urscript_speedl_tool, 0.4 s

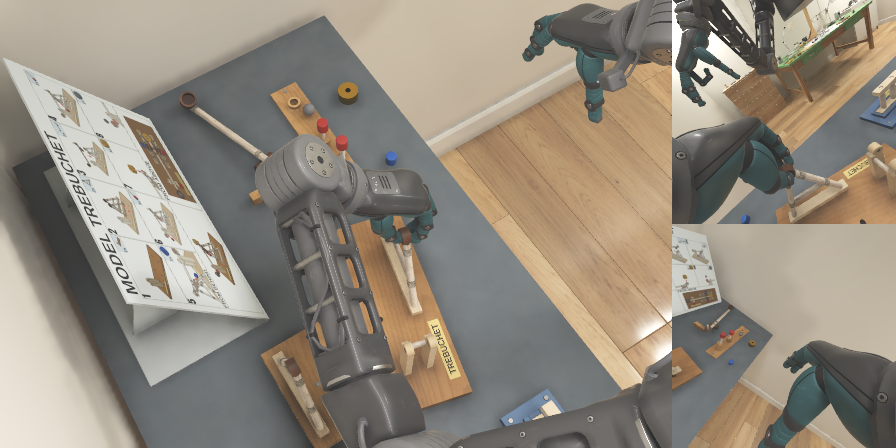R 252 813 620, 0 100 0, -53 0 85, 96, tips 15 -12 123, 24 105 124, 6 106 125, -10 40 66. L 53 945 478, 11 99 0, -95 11 -30, 7, tips 15 -37 125, 24 -59 126, 7 -59 126, -10 -43 56. Base. Camera 1108, -3 89 46, 100 4 0

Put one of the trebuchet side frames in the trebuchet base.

speedl(in_tool([0.000, 0.000, 0.000, 0.00, 0.00, 0.00]), a=5) # right
rq_move(0) # right
set_thumb([0.000, 0.000, 0.000]) # right
set_index([0.000, 0.000, 0.000]) # right
set_middle([0.000, 0.000, 0.000]) # right
set_ring([0.000, 0.000, 0.000]) # right
speedl(in_tool([-0.003, -0.001, 0.029, 0.05, -0.01, 0.03]), a=5) # left
rq_move(255) # left
set_thumb([0.004, -0.001, -0.002]) # left
set_index([-0.001, 0.002, -0.002]) # left
set_middle([0.000, 0.000, 0.000]) # left
set_ring([0.000, 0.000, 0.000]) # left
set_base([0.000, 0.000, 0.000])
